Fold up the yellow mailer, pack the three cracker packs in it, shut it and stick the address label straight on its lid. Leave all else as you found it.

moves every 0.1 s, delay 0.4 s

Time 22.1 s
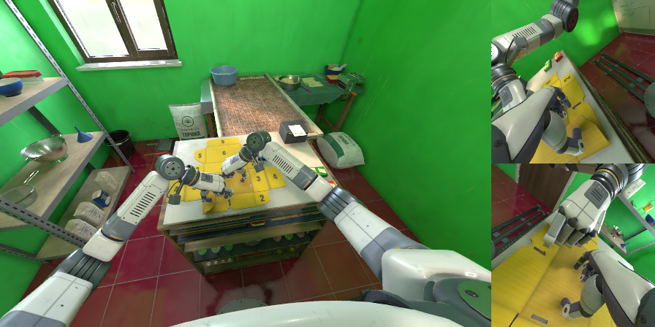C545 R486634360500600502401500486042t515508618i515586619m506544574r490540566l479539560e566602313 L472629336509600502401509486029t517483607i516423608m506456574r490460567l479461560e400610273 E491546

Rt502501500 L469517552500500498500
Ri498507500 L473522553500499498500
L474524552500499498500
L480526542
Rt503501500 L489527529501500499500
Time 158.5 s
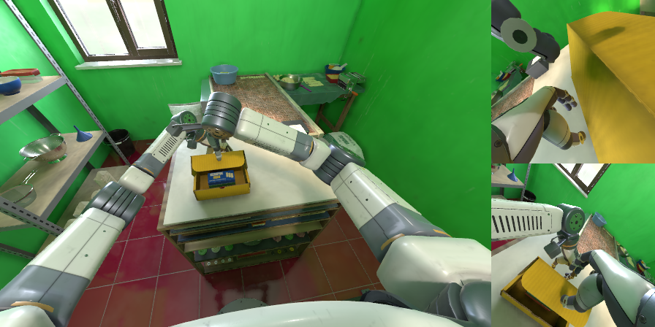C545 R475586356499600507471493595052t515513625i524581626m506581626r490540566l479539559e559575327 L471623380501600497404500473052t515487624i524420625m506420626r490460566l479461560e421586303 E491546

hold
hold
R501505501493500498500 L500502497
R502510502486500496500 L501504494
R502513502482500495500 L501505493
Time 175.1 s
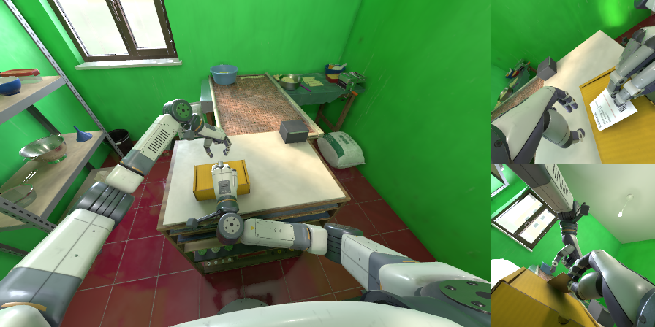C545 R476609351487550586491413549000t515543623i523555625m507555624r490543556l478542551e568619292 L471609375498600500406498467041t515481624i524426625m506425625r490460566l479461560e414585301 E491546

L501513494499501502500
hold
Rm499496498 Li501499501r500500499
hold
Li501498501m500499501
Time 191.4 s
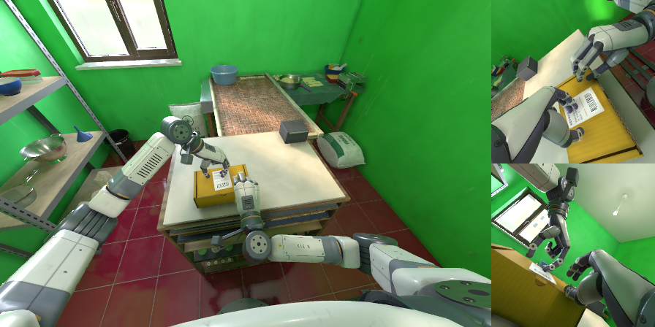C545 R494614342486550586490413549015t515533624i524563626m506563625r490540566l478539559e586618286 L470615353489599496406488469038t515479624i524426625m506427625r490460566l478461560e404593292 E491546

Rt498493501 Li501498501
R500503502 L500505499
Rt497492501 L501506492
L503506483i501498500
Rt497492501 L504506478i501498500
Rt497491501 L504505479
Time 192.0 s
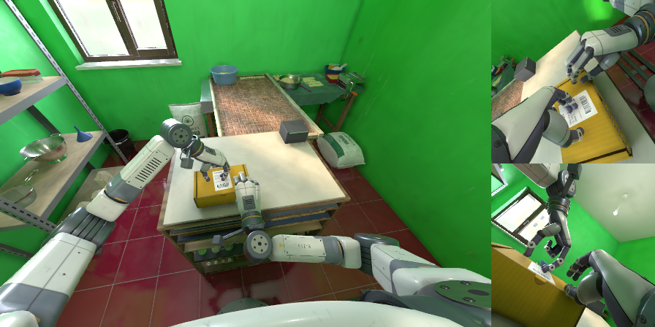C545 R494614342486550586490413549015t516533624i524563626m506563625r490540566l478539559e587617286 L471615350488599496406488469038t515479624i524425626m506427625r490460566l478461560e404594290 E491546

L502499490i501498500
Rt497490501 L499493503
L496492522i501499500
L494496533i500502500
Rt497490502 L495505530i499502500
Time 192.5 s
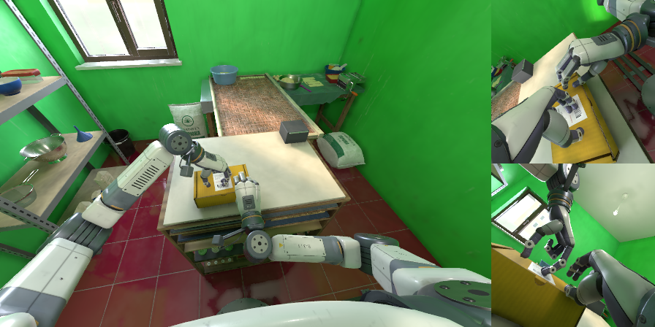C545 R494614342486550586490413549015t515533624i524563626m506563625r490540566l478539559e587618286 L472615343488599496406488469038t515479624i524426625m506427625r490460566l478461560e402596287 E491546

Rt497489502 L497510520
L497509515
L496504517m500500501
Rt497489501 L496504520
L496504519
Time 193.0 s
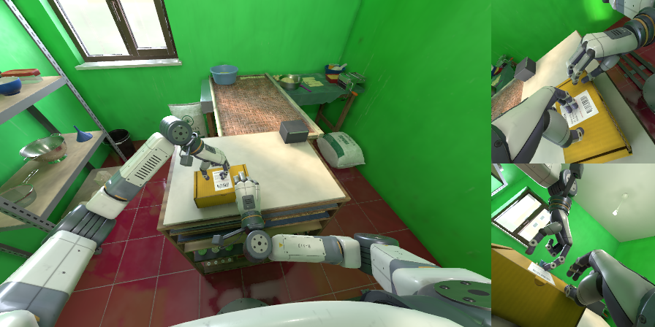C545 R494614342486550586490413549016t515532624i524563626m506563625r490540566l478539559e587617286 L470614351487599495406487469038t515479624i524426626m506427625r490460566l478461560e404593292 E491546

L497504512
L498504506i500497500m501498501
Rt497488501
Lm500497501
Li500497501
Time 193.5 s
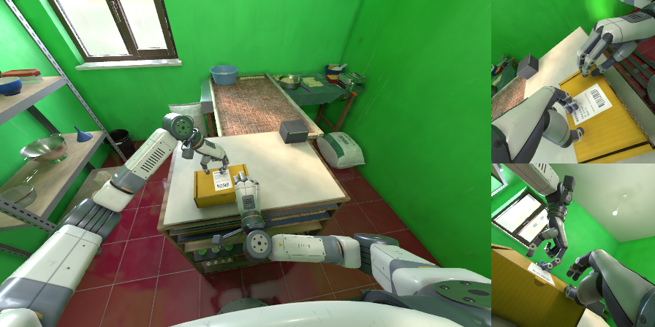C545 R494614342486550586491413549017t515531624i524563626m506563625r490540566l478539559e587618286 L469615359488599495406487470036t515479624i524428625m506428625r490460566l478461560e407591295 E491546

R503498503497497498500t498475500i500512500m500512500 L496496500500498500500t500513501i500483501m499483501
R508487504493492496500t498465498i500518500m500519500e520483511 L489482497501495497500t500516500i499476500m500477500
R514480506490488495500t498463497i500516500e532472515 L480473494503493495500t500514500m500479499
R520479507488487495500t497470496e540464513 L472472489503493494500i500496499m500495499
R524481508488487495500t499481497e544457509 L466478486503494494500i501504500m500503500
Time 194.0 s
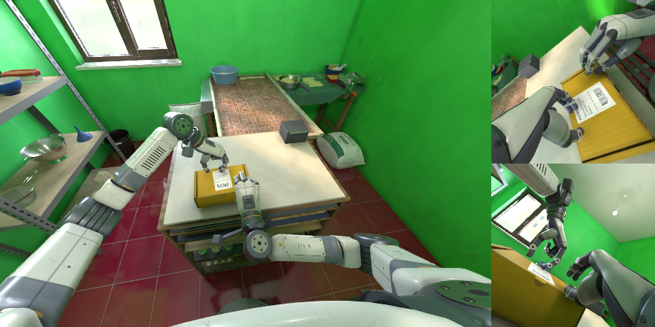C545 R494614343486550586490413549017t515531624i524563626m506563625r490540566l478539559e587617286 L469615360488599496406487470037t515480624i524427625m507427625r490460566l478461560e407590295 E491546

R527482511488486495500t500491498e548449506 L461482485503494494500i501505500m500505500
R528484513489486495500t501513502e547445502 L459485485502494495500m500503500
R529484514488487495500t501519503 L458486485502493495500
R529485513488487495500t501518503 L459486484502493494500
R528484513488487495500 L459486484502494494500
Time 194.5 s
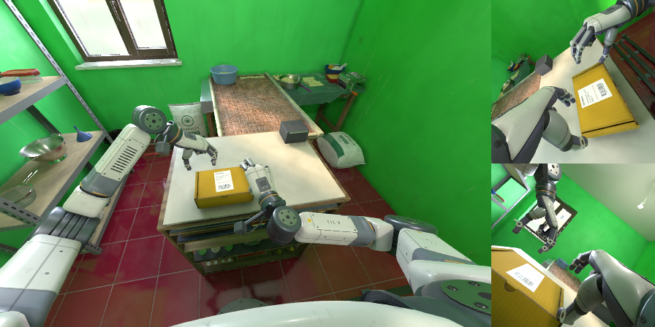C545 R502605345475565571473425560075t514491621i524581626m506582625r490540566l478539559e601604291 L457603355497600500409497460072t515496624i524409625m506409625r490460566l478461560e397590289 E491546

R523487511490489496500 L467488487502495496500
R512493506 L483494494501498498500
hold
R500502500 L500501501
hold
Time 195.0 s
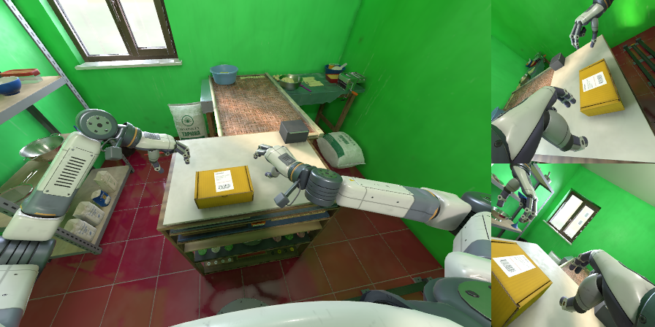C545 R515597351467580550453440565056t515511625i524581626m506582625r490540566l478539559e622576289 L436596348507600504414508450071t515496624i524410625m506410625r490460566l478461560e383590274 E491546

hold
hold
R499500499
R499499498
L500501500
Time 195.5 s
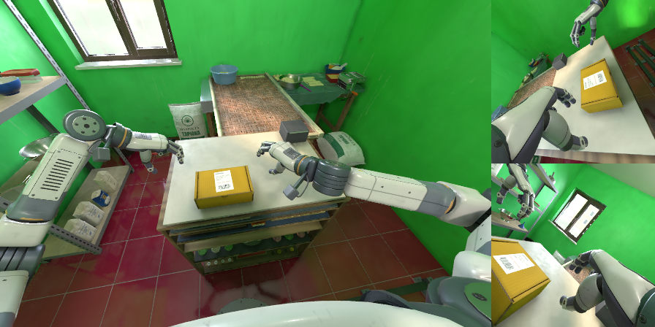C545 R517597352467582547450443565055t515511625i524581626m506582625r490540566l478539559e625571287 L434595347508600505415509449071t515496624i524410625m506410625r490460566l478461560e380589270 E491546

hold
hold
hold
hold
hold
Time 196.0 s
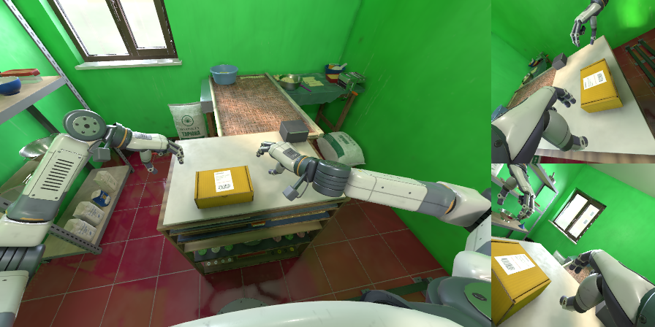C545 R517596351467582547450443565055t515511625i524581626m506582625r490540566l478539559e625571288 L434595347507600505414509449071t515496624i524410625m506410625r490460566l478461560e380589270 E491546

hold
hold
hold
hold
hold
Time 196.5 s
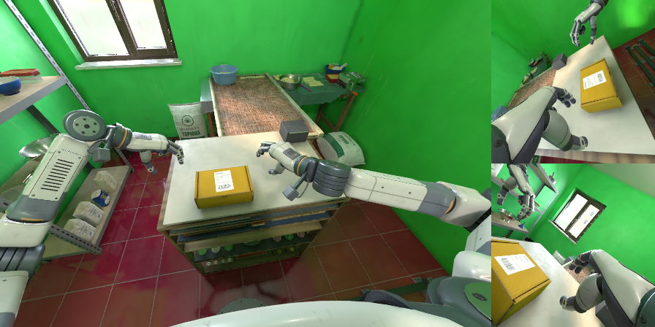C545 R517596351467582547450443565055t515511625i524581626m506582625r490540566l478539559e625571288 L434595347507600505414509449071t515496624i524410625m506410625r490460566l478461560e380590270 E491546

hold
hold
hold
hold
hold
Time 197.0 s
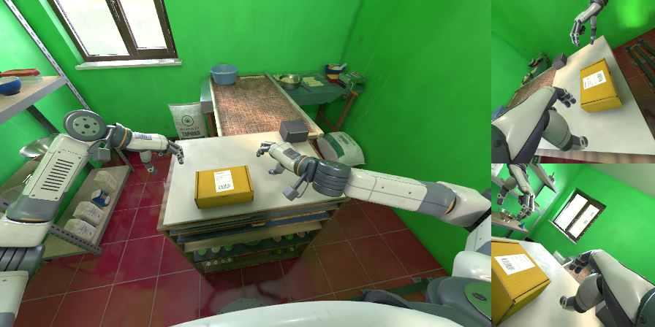C545 R517596351467582547450443565055t515511625i524581626m506582625r490540566l478539559e625571288 L434595347507600505414509449071t515496624i524410625m506410625r490460566l478461560e380590270 E491546

done
